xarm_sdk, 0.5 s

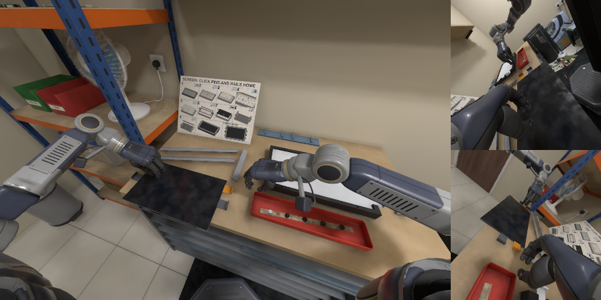R 398 -113 82, 15 9 -98, 44 88 15, 15, tips 15 32 124, 23 62 125, 6 62 126, -10 40 66, -22 39 60. L 476 248 73, 5 -18 -98, 22 96 -17, 15, tips 15 -32 124, 23 -62 125, 6 -62 126, -10 -40 66, -22 -39 59. Base. Camera 116 -2 515, 73 -2 -68, -3 -100 0
right.set_servo_cartesian([398.1, -112.8, 82.4, 171.3, 5.1, 152.5])
right.set_gripper_position(137)
right.move_thumb(15.1, 31.8, 124.3)
right.move_index(23.2, 62.3, 125.3)
right.move_middle(5.9, 62.1, 125.7)
right.move_ring(-9.9, 40.1, 66.1)
right.move_little(-21.6, 38.9, 59.6)
left.set_servo_cartesian([475.9, 247.8, 72.6, -170.4, 5.4, 167.7])
left.set_gripper_position(136)
left.move_thumb(14.8, -31.6, 124.5)
left.move_index(23.2, -61.9, 125.2)
left.move_middle(6.5, -62.0, 125.5)
left.move_ring(-10.3, -40.1, 65.7)
left.move_little(-21.7, -39.4, 59.4)
base.move(0.0, 0.0, 0.0)

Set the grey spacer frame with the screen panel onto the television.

right.set_servo_cartesian([378.3, -34.5, 60.3, 170.8, 5.3, 152.0])
right.set_gripper_position(141)
right.move_thumb(15.4, 31.8, 124.2)
right.move_index(23.3, 63.0, 125.3)
right.move_middle(5.9, 62.2, 125.6)
right.move_ring(-9.9, 40.2, 65.9)
right.move_little(-21.4, 38.9, 59.7)
left.set_servo_cartesian([511.0, 351.2, 62.8, -170.8, 5.2, 168.3])
left.set_gripper_position(133)
left.move_thumb(14.9, -31.6, 124.5)
left.move_index(23.3, -61.5, 125.9)
left.move_middle(6.5, -62.6, 124.8)
left.move_ring(-10.4, -40.1, 65.6)
left.move_little(-21.5, -39.4, 59.5)
base.move(-0.1, 0.0, 0.0)
